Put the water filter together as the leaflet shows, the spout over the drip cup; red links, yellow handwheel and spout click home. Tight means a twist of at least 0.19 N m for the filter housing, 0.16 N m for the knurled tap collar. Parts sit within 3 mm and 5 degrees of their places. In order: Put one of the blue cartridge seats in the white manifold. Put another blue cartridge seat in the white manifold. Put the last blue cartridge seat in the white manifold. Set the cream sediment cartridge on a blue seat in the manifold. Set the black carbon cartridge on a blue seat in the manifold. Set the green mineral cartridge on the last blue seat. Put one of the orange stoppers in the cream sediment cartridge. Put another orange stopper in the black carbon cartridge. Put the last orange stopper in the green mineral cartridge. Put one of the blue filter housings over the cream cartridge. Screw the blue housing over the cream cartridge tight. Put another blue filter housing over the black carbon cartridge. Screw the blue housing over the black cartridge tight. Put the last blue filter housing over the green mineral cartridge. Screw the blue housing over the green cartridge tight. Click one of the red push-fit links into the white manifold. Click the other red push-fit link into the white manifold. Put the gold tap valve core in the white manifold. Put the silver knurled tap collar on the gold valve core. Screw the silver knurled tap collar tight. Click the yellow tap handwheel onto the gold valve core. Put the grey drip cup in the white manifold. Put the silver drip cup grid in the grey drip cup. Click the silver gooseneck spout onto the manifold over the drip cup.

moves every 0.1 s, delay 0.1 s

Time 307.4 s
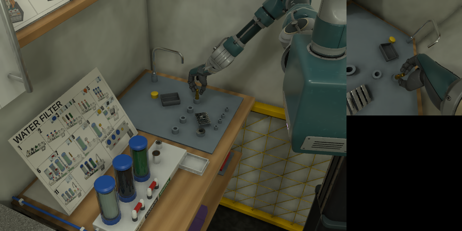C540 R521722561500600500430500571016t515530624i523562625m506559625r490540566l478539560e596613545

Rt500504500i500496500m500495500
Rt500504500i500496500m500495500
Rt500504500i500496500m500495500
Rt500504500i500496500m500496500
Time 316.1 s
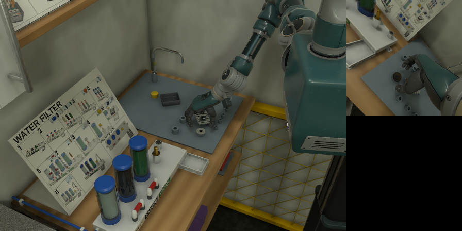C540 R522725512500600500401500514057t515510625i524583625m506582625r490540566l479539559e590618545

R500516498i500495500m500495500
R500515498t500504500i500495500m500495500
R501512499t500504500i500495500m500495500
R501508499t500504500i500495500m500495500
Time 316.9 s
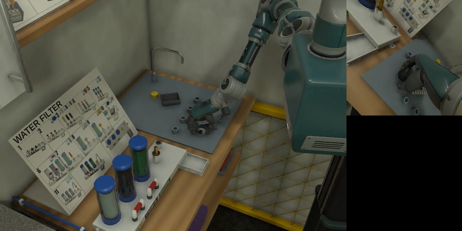C540 R522733511500600500401500514033t515521625i524569625m506569625r490540566l479539559e585622545

Rt500502500i500495500m500495500
Ri500499500m501500500
Rt500509498i500497499m500498499r500500499
Rt501516496i499494498m500495498r500500497l500500498
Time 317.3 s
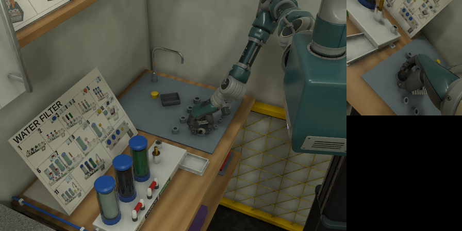C540 R522733511500600500401500514029t515523625i524567626m506566625r490540566l479539559e585622545

Rt501519495i499491497m500492497l501500497
Rm500492497r500500497
Rt501512497i499492498m500494498r500500497l501501497
Rr500500497
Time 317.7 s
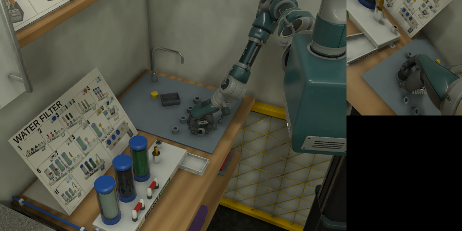C540 R522733511500600500401500514026t515525624i524566625m506565625r490540562l479539556e585622545

R500498498r500500497l500500498
R499489497r500500497l500500498
R495479494
R484475483r499501498l500501498
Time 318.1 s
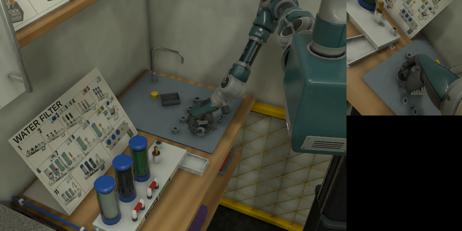C540 R521729510500600500401500514026t515525624i524566625m506565625r491540558l479540553e587620545

R472476472
R466477465500499500500t502514497
R464477464t502516497i498492498m499493498r500501499l500501499e471511499
R465477464500499500500t502517496i498491498m499492497
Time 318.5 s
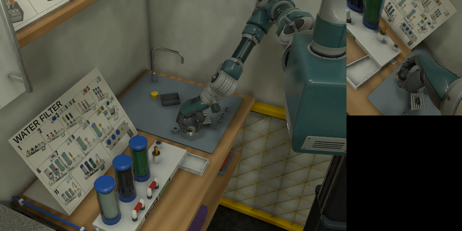C540 R508720497500600500401500514026t516525624i524567625m506565625r490541557l479541552e578624545

R465477464t502518496i498490498r500501499
R466477464i499489497r500501499
R465477465r500502499
R466478466500499500500
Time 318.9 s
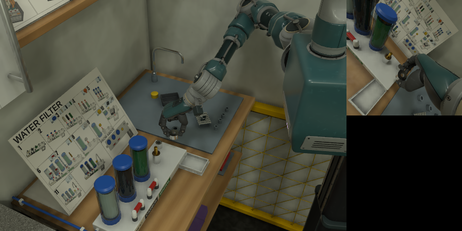C540 R493710483500600500401500513026t516525625i524566626m506565625r490542556l478542551e562629542

R468480467e459503487
R475489473
R483499481
R492506490
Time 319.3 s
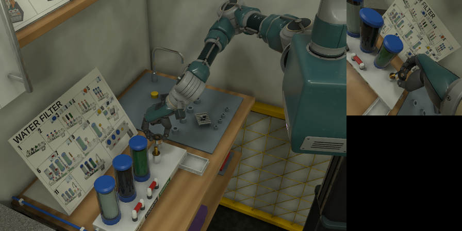C540 R482706471500600500401500512026t516525625i524566626m506565625r490543556l478542551e548631537

R498508497
R501506499
hold
Rt500518495
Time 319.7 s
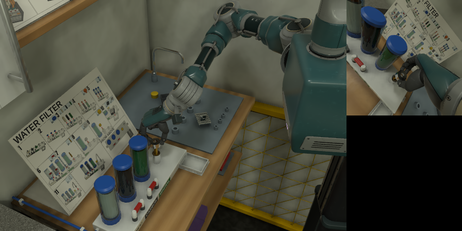C540 R481708471500600499401500512026t516525625i524566626m506565625r490543556l478542551e546633536

hold
hold
R502506499503500502500
R503512498506500504500
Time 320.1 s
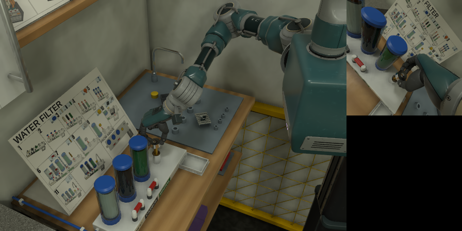C540 R481709471499600501401499512025t515525625i524566626m506565625r490543556l478542551e546634536

R503514498
R501512499
R501509499
R501506499
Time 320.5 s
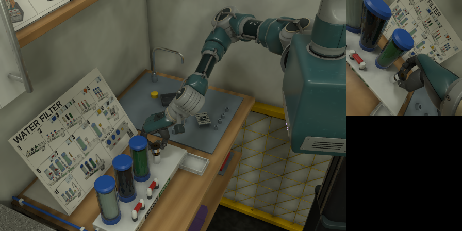C540 R481714471497600505401496512025t515525625i524566626m506565625r490543556l478542551e545637534

R501503499
hold
hold
hold
R501502499
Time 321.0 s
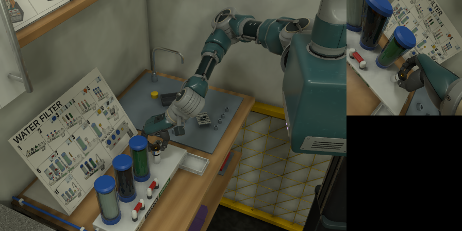C540 R481715471497600505401496512025t515525625i524566626m506565625r490543556l478542551e545638534

R501505499
R501506498
R501505498t502518495
R500504499
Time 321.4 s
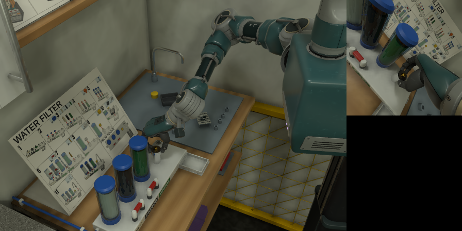C540 R481717471497600505401496512025t515525625i524566626m506565625r490543556l478542551e545639533

R500503499
hold
hold
R500500499498505499500
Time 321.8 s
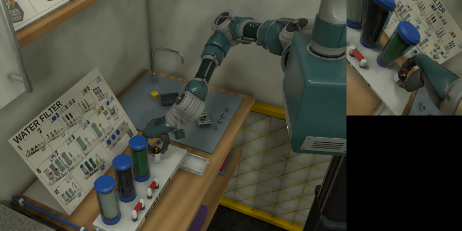C540 R481719471497600505401496512026t515525625i524566626m505564625r490543556l478542551e545639533

R501499499495512497500
R501500498496528498500e487509490
R501500498498544499500
R501500497500552499500
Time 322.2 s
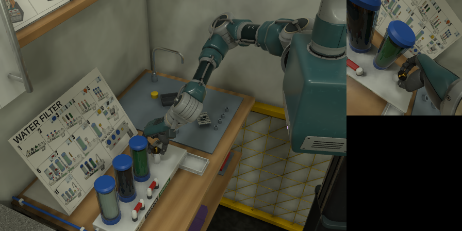C540 R481719471499600500413500548026t514524625i524566625m505565625r490543556l478542551e540644529

R501500497500554499500t504519495m501493498e474527468
R501500497500554500500
R501500497500554500500
R500500497500554499500e480517470
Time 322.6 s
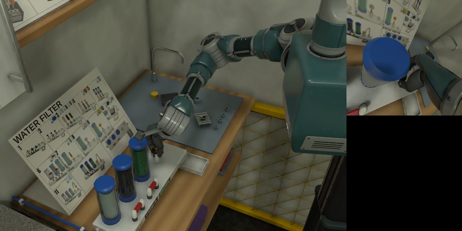C540 R482718471499600500472500596026t514525624i524565625m506565625r490543556l478542551e531655515

R500500497500550499500e474496477
R499500497500532500500e480488488
Rt506518495
hold
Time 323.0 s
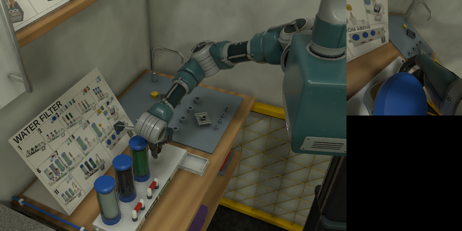C540 R482719470500600501519499598026t514525624i524566625m506565625r490543556l478542551e524654509

hold
R499500498t504514497i498492498m500494498
R499500498499498500500t501505499i499497499m500498499
R499500498499497500500t499499500i500501500m500501500
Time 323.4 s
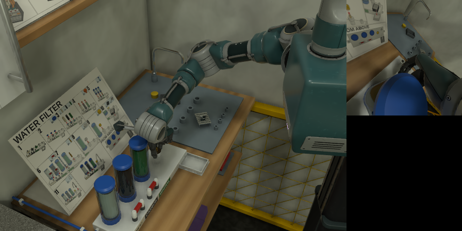C540 R482719470500600501519499598026t515525625i524566626m506565625r490543556l478542551e524654509

R499500498500496501500t499499500m500501500
R500500498500493501500t500498500i500501500m500502500
R500500498500487500500t500497500i500502500m500502500
R500500499499472500500t500495500i500506500m500506500r500499501l500499501
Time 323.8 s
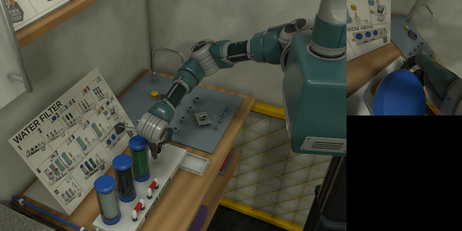C540 R482719470500600501511499599031t514523625i524569626m506568625r490543556l478542551e524653509

R500500500499458501500i500507499m500507500r500499502l500500503e508480522
R501499500500450501500m500506500r500498506l500499503
R502499500500449500500t501499500i499501500m500502500r500499504l501498506
R501499499500449500500r500497504e521475530
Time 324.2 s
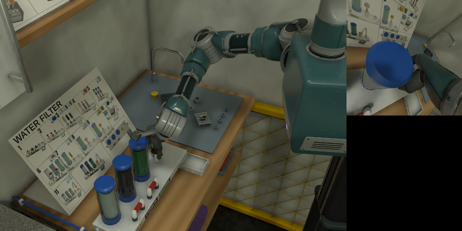C540 R481719470500600500444500583042t514519625i524576625m506576625r490541561l478540555e529644520

R501499499500449500500m500499500r500498504l500500503
R501499499500448501500l500500502
R501499500500448501500e529474527
R500499500499449501500r500501501
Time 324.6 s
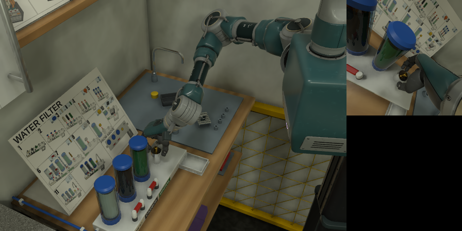C540 R481719470500600501403500522042t515518625i523575625m506575625r490539564l478539559e539634532

R500499499499453500500r500501501
R500499500499470500500r500501501
R499499500499488501500
hold
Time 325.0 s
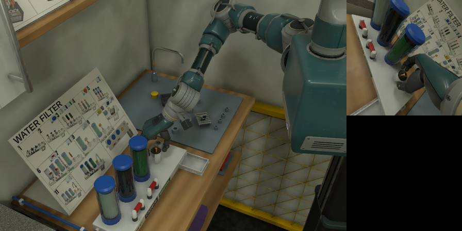C540 R481719471500600500403500477042t515518625i523575625m506575625r490540566l479539559e544628536

hold
R501499499500502500500t500503500i500497500m500498500
R502500499500503500500t500505500i500495500m500495500
R502500499500503500500t500505500i500495500
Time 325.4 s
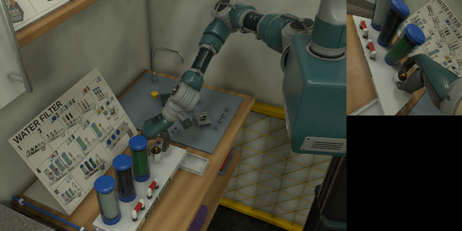C540 R481719471500600500402500479037t515521625i523572625m506573625r490540566l479539559e545628536

R501500499500502500500t500505500i500495500m500495500
R500499499500503500500t500505500i500495500m500495500
R501499499500504500500t499500500i500499500m500495500e497499498
R501499499500507500500t500501500i500498500m501500500
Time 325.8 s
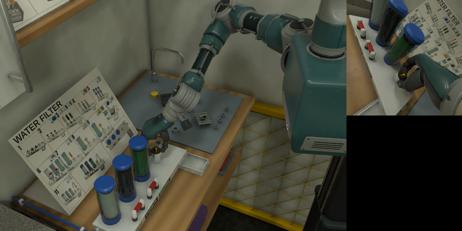C540 R481719471500600500401500483030t515524625i524569626m506568626r490540566l479539559e544629536

R501500499501513500500t501508498i500495499m500498499
R502500498501527500500t502515496i499493498m500495498r500500497l501500497
R501500498500541500500t502511497i499495498m499496498e482520485
R501500498500549500500t503511497i499494498m500496498r500500497
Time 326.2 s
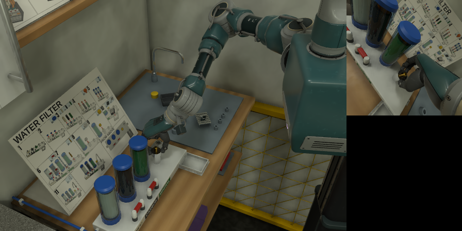C540 R482719471500600500402500520027t514526624i524568625m506567625r490540563l479539557e540634532

R500499498500551500500t503512497i499492498m500495498r500500497l500500498e472524474
R501499497501551500500t504514497l500500498
R501499498501551500500t504516496i499491498m500494498r500500497l500501498e475524470
R500499498500551499500t505517496r500500497l501501498
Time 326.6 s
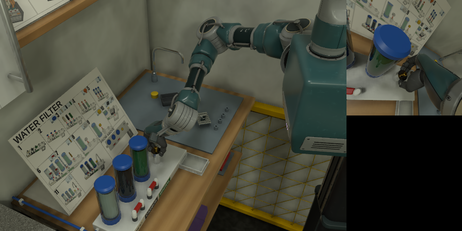C540 R482719470499600500433500575026t514526624i524568625m506567624r491540561l479539555e532642524

R500499498500551499500l500501498e483522471
R500499498500552500500i498491498r499501498l500501498
R500500498501548500500e490518476
R500500498500531500500
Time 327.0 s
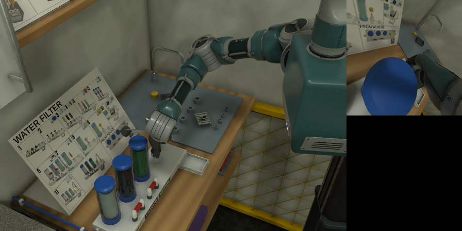C540 R482719470499600500509500600026t514526624i524568625m506567624r490541558l479541552e525653510

R500499498500512500500t505516496r500501499l500501499
hold
Rt504513497r500501499
Rt503508498i499494498m500497499
R500500499500499500500t501503500i500498500m500499500
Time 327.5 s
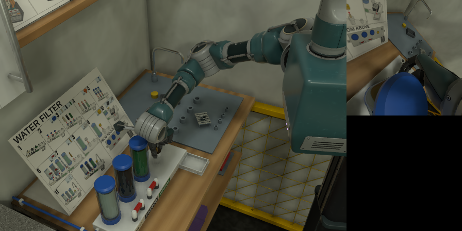C540 R482719470500600500519500598026t515526624i524568626m506567624r490542556l478542551e524654509

R500500499500498500500t500499500i500501500m500501500
R500499499500497500500t500499500i500501500m500501500r500499500
R500500499500497500500t500499500i500502500m500502500
R500500499500494500500t500498500i500502500m500502500
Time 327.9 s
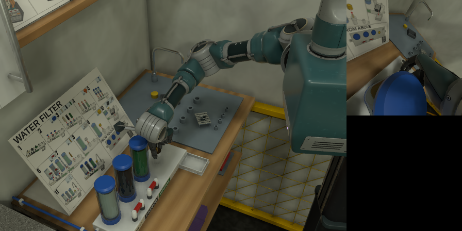C540 R482719470500600500515500599030t514525624i524570626m506569625r490541556l478542551e524653509

R501500499500488500500t500494500i500505500m500506500r500500502l500499501
R501499499500472500500m500506500l500498503
R501499500500457500500t501496500r500499506l501498506e507481521
R501499500500450500500m500501500r500499504l500500504
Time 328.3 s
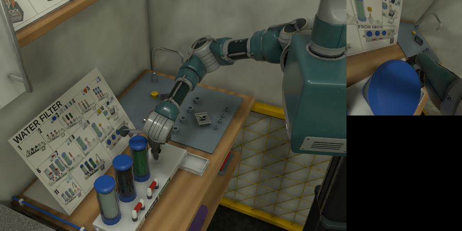C540 R481719470500600500487500599040t514520624i524575626m506575625r490541558l478540553e525652512

R502499499500449500500l500500503e516476528
R501499499500449501500r500500502l500500502
R501499499500449501500e525474530
R501500499500449500500r500500502
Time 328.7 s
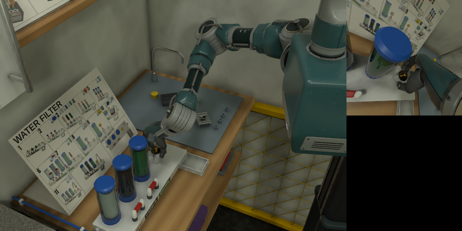C540 R482719470500600501418500557042t515519624i524575626m506575625r490540563l478540558e533639526

R500499499499449500500r500500502l500500501
R500500500499449501500r500500502e527474523
R500499500499452501500
R500498499499470501500l501499501
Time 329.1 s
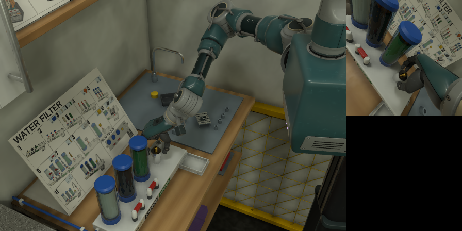C540 R482719471500600501401500487042t515519624i524575626m506575625r490540565l478540559e543629535

R500498499499489501500
hold
hold
R500500500500501500500t500503500i500496500m500498500
R500500500500502499500t500505500i500494500m500496500
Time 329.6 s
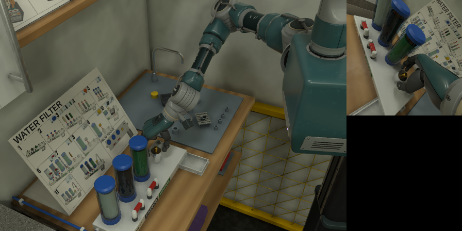C540 R481719470499600500403499477042t515519624i524575626m506575625r490540566l479539560e544628536

R501500499500503499500i500494499m500496500
R501500498500503500500t500504500i500494499m500496500
R501500498500503501500t500499500i500495500m500496500
R501499499500504500500m500496500
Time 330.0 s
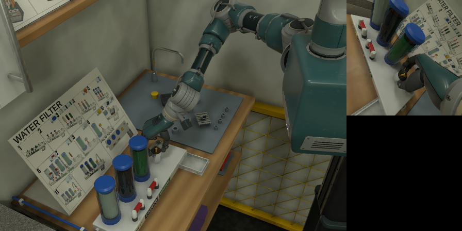C540 R481719471500600500402500480032t515523624i524569625m506571625r490540566l479539560e544628536

R501499499500507500500i499502500m500496500
R501500499500513500500m500496501
R501500499501527500500t500501500i499498500m500501500e490513492
R501500499501542500500t500508499i500493499m500497499r500500499l500500499
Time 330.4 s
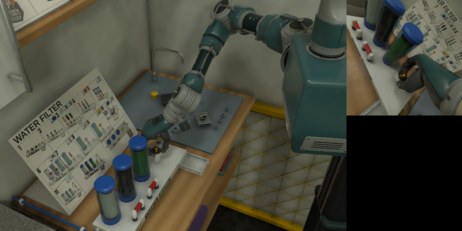C540 R481719471500600500400500496032t515522624i523569625m506567626r490540566l479539560e542632534

R502500497500549500500t501514497i499490498m500494497r500500497l500500497e475523479
R502500497500551500500t502517496i499490497m500492497l501500497
R501500498501551499500r500500497e472523471
R501500498501551499500t504516496i499489497m499492497r500500497l501501497
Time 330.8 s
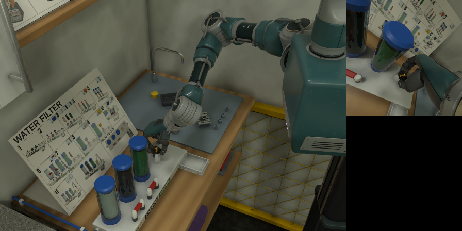C540 R481719471499600500416500554026t513525624i524566625m506566625r490540563l479539557e535639527

R501500497501551500500e479523471
R501499497500551500500m500493498r500500497l500500498
R501499497500551500500r500501497l500500498
R501500497500548499500e491518477
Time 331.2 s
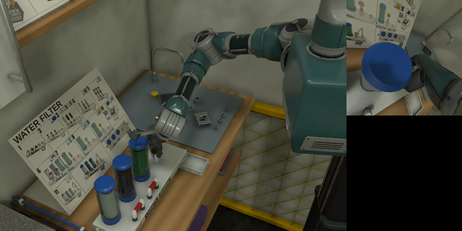C540 R482719471499600500474500597026t513525624i525566625m506565625r490540560l479540554e526649515

R500500497500531499500
Rt505516496i497489497r499501498l500501498
hold
hold
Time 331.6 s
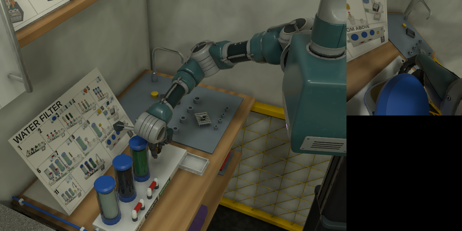C540 R482719470500600501519499598026t514525624i524566625m506565625r490541557l479541552e524654509

R500500498500499501500t502508499i499494499m500497499
R500500498500498501500t499500500i501500500m500501500r501500501l500499501
R500500498499497500500t499499500i501501500
R500500498499496500500t499498500i500501500m500502500
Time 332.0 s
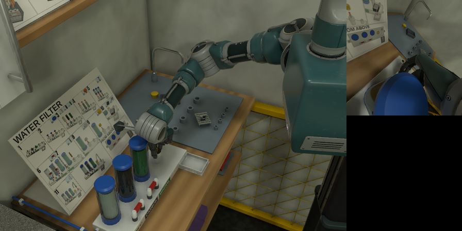C540 R482719470500600501518499598027t515525624i524567626m506566625r490541557l478541551e524654509

R500500498500493500500t500498500i500501500m500502500
R500500498500488500500t500497500i500502500m500502500
R500499499500473500500t500495500i499507499m500507500r499499502l501500502
R500499500500458501500t500497500m500507500r500498503l501498503e508481522
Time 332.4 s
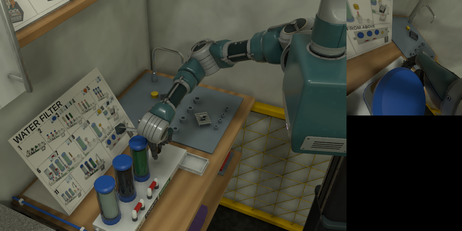C540 R482719470500600500503500600034t514522624i525571626m506570625r491541557l478540552e525652512

R501499500500450501500t501498500r500499506l500499505
R502499500500449500500i499500500m500501500r500500504e516475529
R502499499500449500500i500499500m500499500l500500502
R501499499500449500500r500500502l501500502e525475530
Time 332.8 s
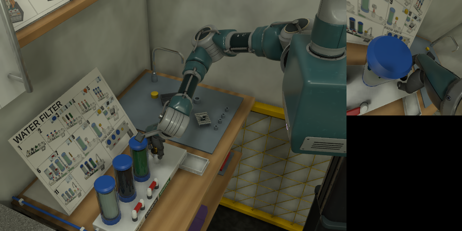C540 R482719470500600500437500577042t515519624i524576625m506576625r491540563l478539557e531642523

R501500499500449500500
R500499500500449501500r500500502e528474526
R500499500499448501500
R500499500499452501500
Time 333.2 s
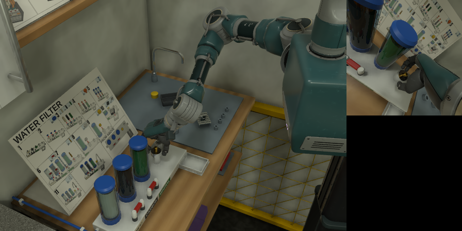C540 R481719470500600501401500514041t515519624i524575625m506575625r491540565l479539559e541632534

R500499500499470501500
hold
R500499499499498500500
hold
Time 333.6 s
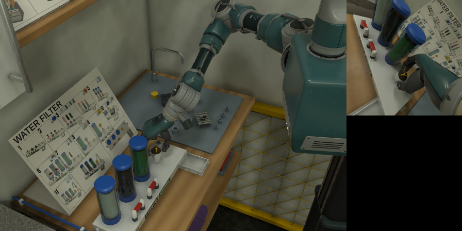C540 R481719471499600501403499477041t515519624i524575625m506575625r491540565l479539559e544628536

hold
R501500499500502500500t500502500i500498500m500497500
R501500499500503500500t500504500i500496500m500495500
R501500499500503500500t500504500i500496500m500495500
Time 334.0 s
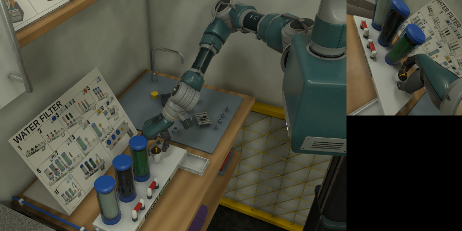C540 R481719471499600500403499478040t515519624i524575625m506574625r491540565l479539559e545628536

R501500499500503500500t500504500i500496500m500495500e497497499
R501500498501503500500t500504500i500496500m500495500e496497499
R500499498501504500500i500496500m500495500e498501499
R501499499500507500500t500499500i500496500m500499500
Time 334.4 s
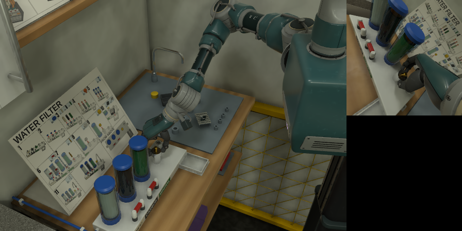C540 R481719471499600501402500483030t515523624i524569625m506568625r491540565l479539559e544628535

R501499499500512500500i500499500m500501500
R501500499500527500500t501507499i499498500m500496499
R502500499500542499500t501514497i499495498m500492497r500500498l500501498e482520485
R502500498500549499500t501514497r500500497l501500497
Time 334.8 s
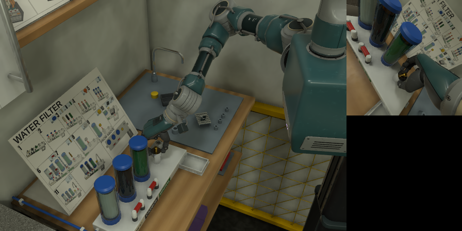C540 R481719471500600500401500512028t514524624i524568625m506567626r491540565l479539559e540634532

R501500497501551500500t502514497i499493498l501500497e472524474
R501500497501551500500t503515496i499492498m500493497r500500497l500500497
R501500497501551500500t504516496m499492497r499500497e475523471
R501500498500551500500l500500498
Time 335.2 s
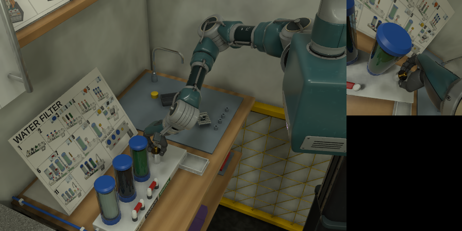C540 R482719471500600500427500569026t513526624i524567625m506566625r491540562l479539556e532642524

R500499498500551500500r500500497l500501498
R500499498500551499500e487521473
R500500498500548499500
R500500498501531500500r500501498l500501498
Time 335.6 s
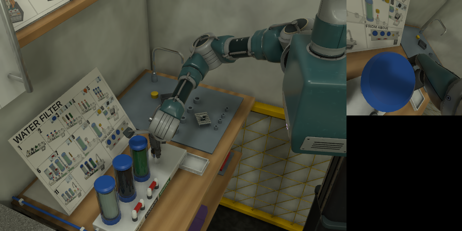C540 R482719470500600500492500600025t513526624i524567625m506566625r490540559l479540553e525651513

hold
R500499498500502500500
Rt504514496m500494498r499502499l500501499
Rt503508498i499495499m500496499r500501500
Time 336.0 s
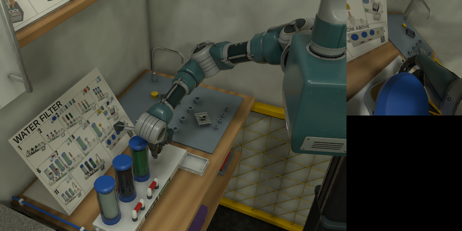C540 R482719470500600501519499598025t514526624i524567625m505566625r491540557l478541551e524655509

R500500498500499500500t501503500i500498500m500499500
R500500499500498500500t500499500i500501500m500501500r500499500l500499501
R500500499500497500500t500499500m500501500r500499500
R500500499500496501500t500498500i500501500m500502500
